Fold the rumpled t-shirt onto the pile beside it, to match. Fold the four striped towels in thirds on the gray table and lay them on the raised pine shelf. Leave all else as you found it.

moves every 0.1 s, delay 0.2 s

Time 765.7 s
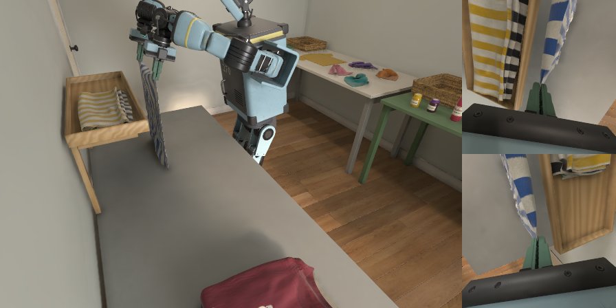C534 R392598583472595486415468457002e414564665 L428598511472595486585532542002e510569488

R514515507501500497500e499502507 L514515507501500497500
R516516508502500496500 L515517508502500496500
R517517509502500496500 L517518508502500495500
R518520510503500496500 L519519508502500495500
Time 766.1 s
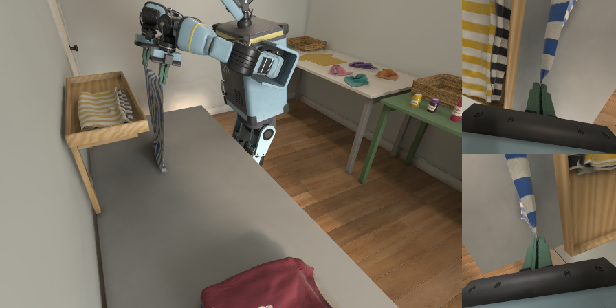C534 R398604585476596487414473457002e413565668 L434604514476596488586527543002e513571486

R519520510502500496500 L519520509502500496500e509505494
R520521509502500496500 L519521509502500496500
R520522510502500496500 L521522510502500496500
R521522511502500496500 L522522510502500496500
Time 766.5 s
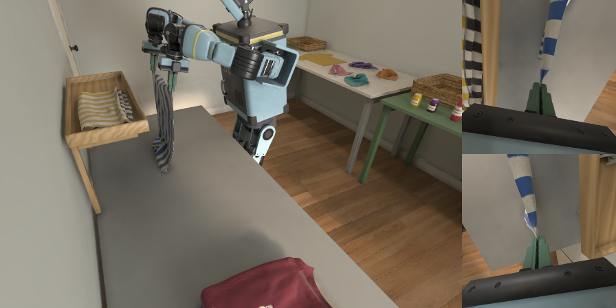C534 R406613590482598491413480456002e411569670 L442613518482598490588521544002e516574483

R522523511502500496500 L522523510502500496500
R522523511502500496500e498507506 L522523510502500496500
R522523511502500495500e499506505 L522523511502500496500
R522523511502500495500 L522523511502500496500
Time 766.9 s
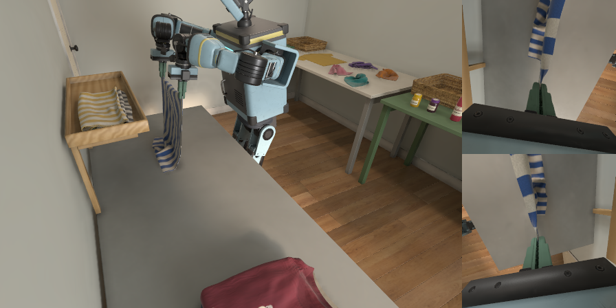C534 R415623594487599494412485455002e410573673 L452623522487599493588515544002e520578481

R521522510502500496500 L521522510502500496500
R521522510502500496500 L521523510502500496500
R520521510501500496500 L520522509502500496500
R520521510501500497500 L519521509502500497500
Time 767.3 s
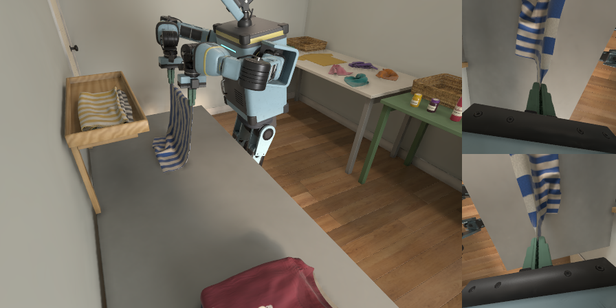C534 R424633599493600496411492455002e409577675 L461633527492600496589509545002e523583479

R519521510502500498500 L519520509502500497500e506506497
R519520509502500497500 L519520509
R519519509501500497500 L519519509501500498500
R518519510501500497500e499507501 L519519509501500497500
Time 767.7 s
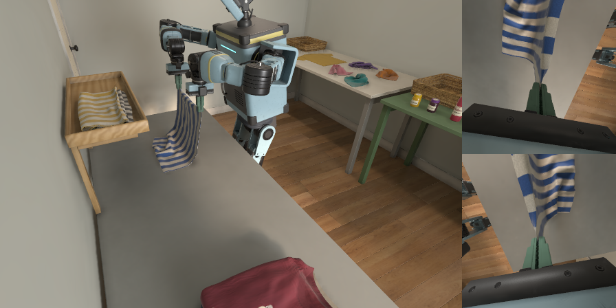C534 R432642603497600499411497455002e408581676 L469642531496600498589504545002e525586478

R518519510501500497500 L518519509501500497500
R518519509501500497500 L518519509502500497500
R518518508501500498500 L518519508502500497500
R518518508501500497500 L518519508501500497500
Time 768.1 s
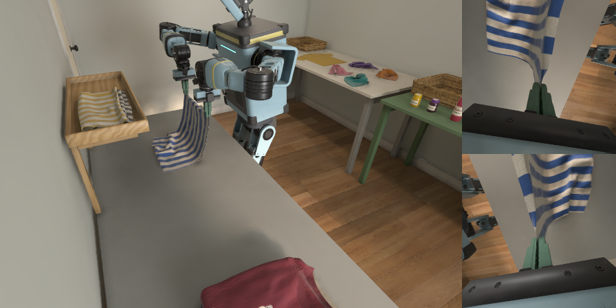C534 R440651607501600500411501455002e408585676 L477650535500600500589500545002e527590477

R517518509502500497500 L517518508501500497500
R516517508 L515516508
R510510505501500499500 L510510505501500499500
hold
